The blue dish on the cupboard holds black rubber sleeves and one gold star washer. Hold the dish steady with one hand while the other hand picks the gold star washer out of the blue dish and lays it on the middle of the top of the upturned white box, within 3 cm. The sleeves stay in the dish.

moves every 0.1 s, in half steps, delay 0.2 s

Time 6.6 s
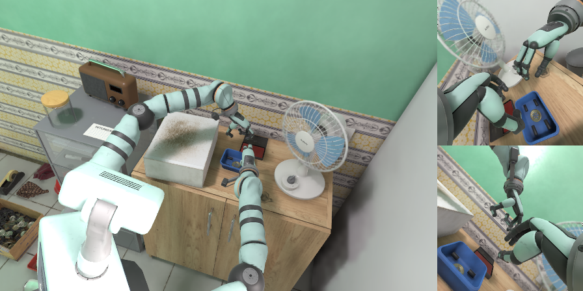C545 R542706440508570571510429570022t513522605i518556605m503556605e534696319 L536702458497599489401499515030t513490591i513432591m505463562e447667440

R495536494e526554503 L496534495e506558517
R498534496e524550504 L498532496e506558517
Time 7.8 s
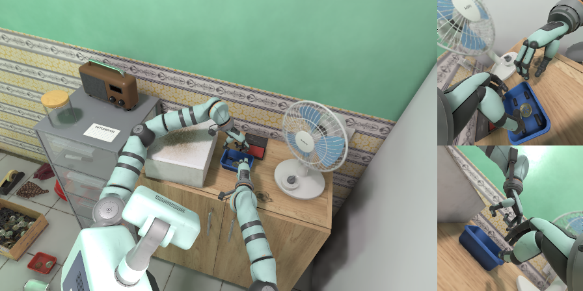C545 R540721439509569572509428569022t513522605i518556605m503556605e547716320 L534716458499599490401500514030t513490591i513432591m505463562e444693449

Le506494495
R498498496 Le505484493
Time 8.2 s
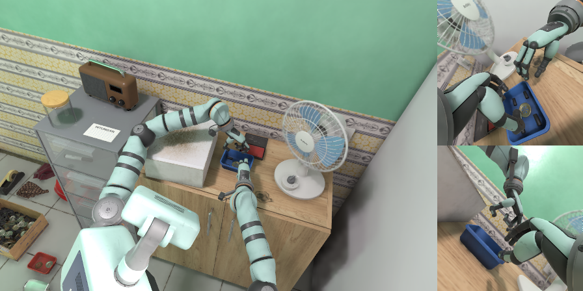C545 R541721440509569571509428569022t513522605i518556605m503556605e547716320 L534717458498599489401500515030t513490591i513432591m505463562e444691448

Le504476489
Le506478490
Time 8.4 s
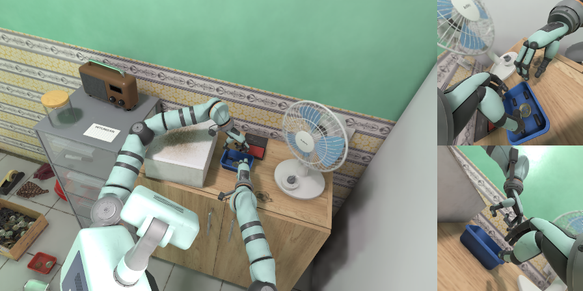C545 R540721440509569571509428569022t513522605i518556605m503556605e547716320 L534717458498599489401500515030t513490591i513432591m505463562e443689447

hold
hold
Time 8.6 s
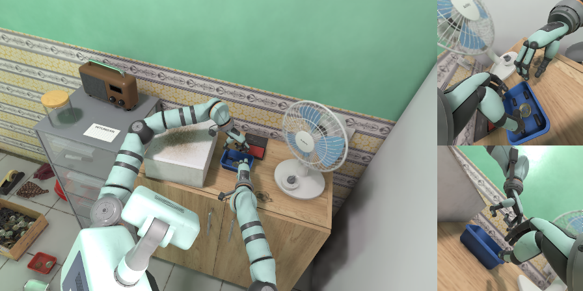C545 R541721440509569571509428569022t513522605i518556605m503556605e547716320 L534717458498599489401500515030t513490591i513432591m505463562e443686446

hold
R498510505 L509514505500498500500
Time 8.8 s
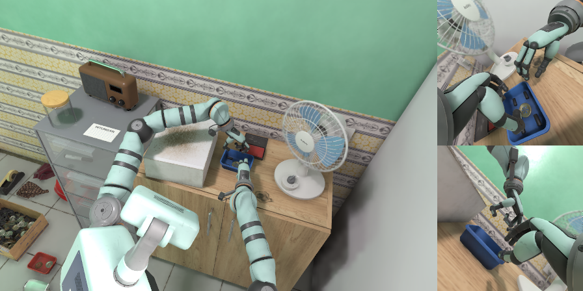C545 R540721440509569571509428569022t513522605i518556605m503556605e547716320 L534716458499599489401500515030t513490591i513432591m505463562e443685446

R499522516 L516528510500496500500
R502528523 L515542508498496501500
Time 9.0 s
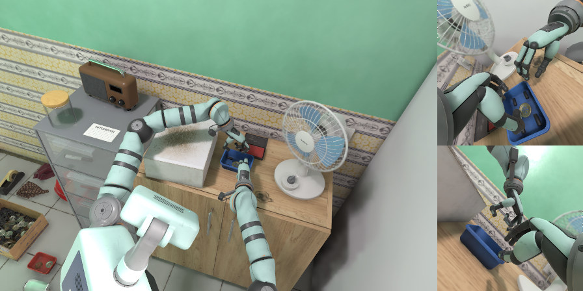C545 R540722440509569571509428569022t513522605i518556605m503556605e547717320 L534717458499599489401500514030t513490591i513432591m505463562e444686446

R501528526t500504500i500497500m500498500 L510546506498494501500
R501520521i500499500m500499500 L505536502
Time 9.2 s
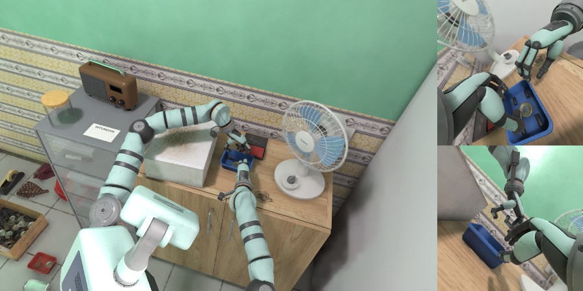C545 R541725443509570571509428569022t513522605i518556605m503556605e545719323 L537721459498599489401500513030t513490591i513432591m505463562e446688447

R502512513t500505499i500498500 L501522497
R499504503t500501500 L498508496
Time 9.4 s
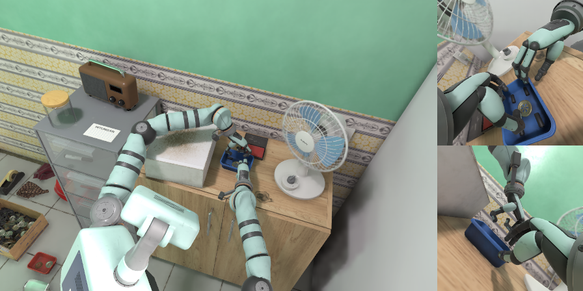C545 R541729446509570571509428569019t513523605i518555605m504556605e542720325 L538727461498599488401499511030t513490591i513432591m505463562e446690447

Rt500503499i500497499m500499500
Rt500500501i500498500m500498500
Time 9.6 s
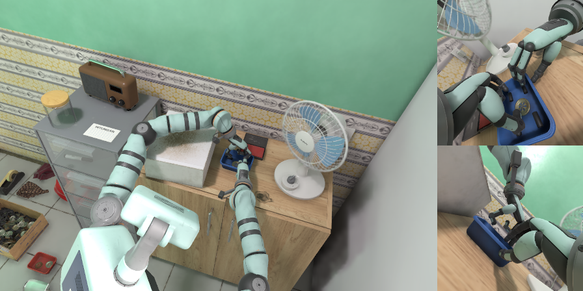C545 R541730447509570571509428569016t513526604i518555605m504555605e542721326 L538729460498599488401500511030t513490591i513432591m505463562e446690448

Rt500502500m500499500
Ri500499500
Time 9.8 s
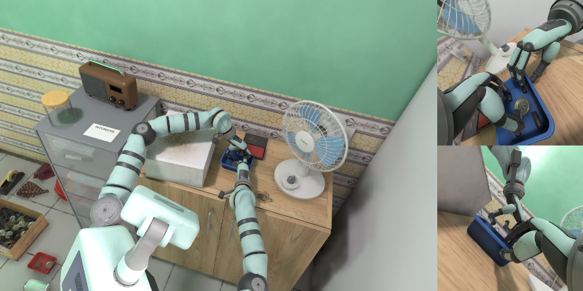C545 R541730447509569571509428569014t513526604i518553605m504554605e542721326 L538729461498599488401500511030t513490591i513432591m505463562e446690448

Rt500503499i500498500m500499500
Rt500503499
hold
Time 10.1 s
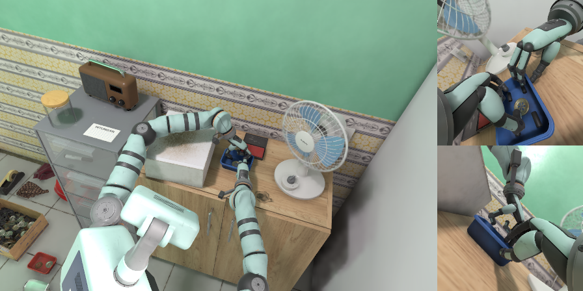C545 R541730447509570571509428569013t513527604i518552605m504554605e542721326 L538729461498599488401500511030t513490591i513432591m505463562e446690448

Ri500499500m500499500
hold
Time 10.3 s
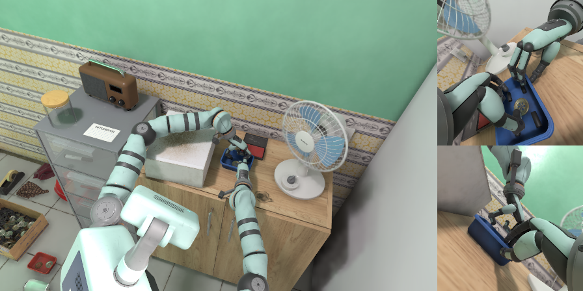C545 R541730447509569571509428569011t513529604i518551605m504553605e542721326 L538729461498599488401500511030t513490591i513432591m505463562e446690448

Rt500501500
hold
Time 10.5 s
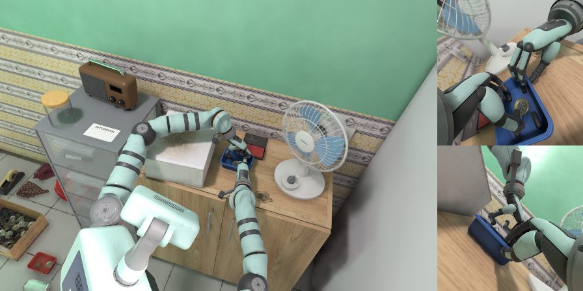C545 R541730447509569571509428569009t513530604i518550605m504552605e542721326 L538729461498599488401500511030t513490591i513432591m505463562e446690448

Rt500501500i500499500
Rm500499500
Rt500501500
hold
Rt500502500
Ri500499500
Rm500499500
Ri500498499
hold
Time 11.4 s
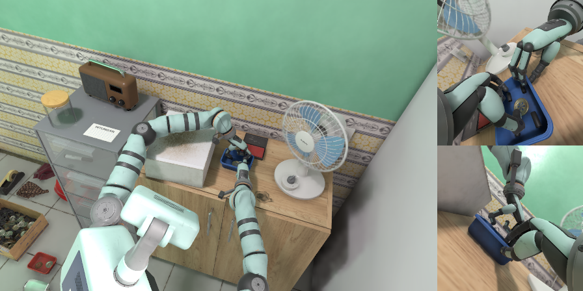C545 R541730447509570571509428569007t513531604i518549605m504551605e542721326 L538729461498599488401500511030t513490591i513432591m505463562e446690448

Rt500502499i500498499m500499500
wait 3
Rt500502500
R497494493
L499496498
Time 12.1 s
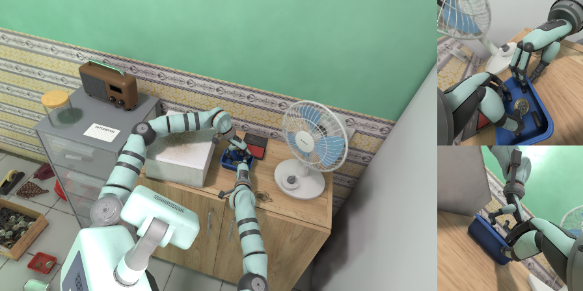C545 R541730447509569571509428569006t513531604i518549605m504550605e542721326 L538729461498599488401500511030t513490591i513432591m505463562e446690448

R497494495
hold
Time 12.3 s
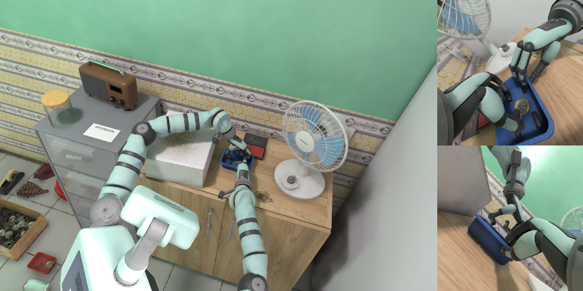C545 R541730447509570571509428569006t513531604i518549605m504550605e542721326 L538729461498599488401500511030t513490591i513432591m505463562e446690448

hold
L497516495
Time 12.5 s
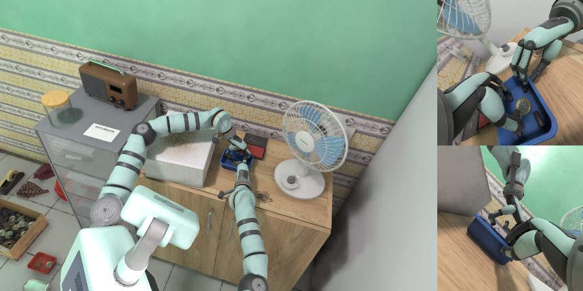C545 R541729447509570571509428569006t513531604i518549605m504550605e542720326 L538729461498599488401500511030t513490591i513432591m505463562e446690448

L495534494499498498500
L496536495
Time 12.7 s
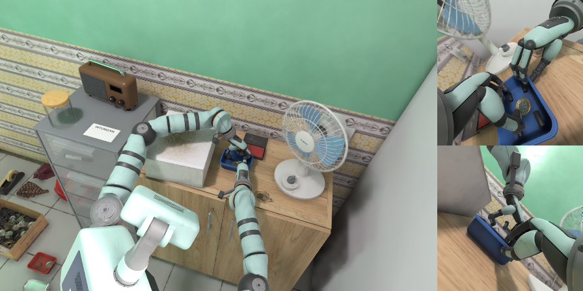C545 R541729447509570571509428569006t513531604i518549605m504550605e542720326 L538730461498599488401500511030t513490591i513432591m505463562e446691448

L496532497
L498522496
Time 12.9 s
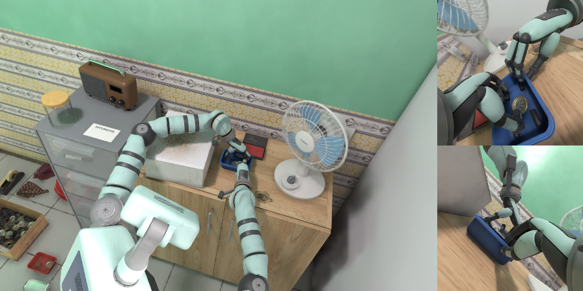C545 R541729447509570571509428569006t513531604i518549605m504550605e542720326 L537734460499599488400500510030t513490591i513432591m505463562e444692449

L498512496
L498502496
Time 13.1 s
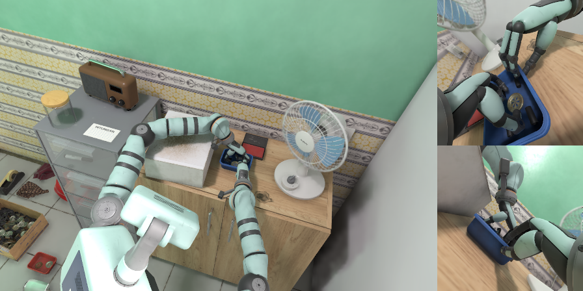C545 R541729447509570571509428569006t513531604i518549605m504550605e542720326 L537738460499599488400500510030t513490591i513432591m505463562e444694449

Rt500503499i500499500
Lt500498500i500503500
